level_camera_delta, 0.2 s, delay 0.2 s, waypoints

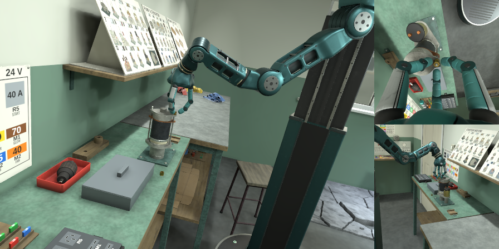R -1 243 915, -2 100 0, 57 1 -82, 22, tips 0 -19 152, 16 9 152, -17 10 152. Base. Camera 462, 6 31 95, 98 -18 0

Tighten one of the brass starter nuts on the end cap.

R500506501503411500502t500499500i500500500m499501500 B500500500
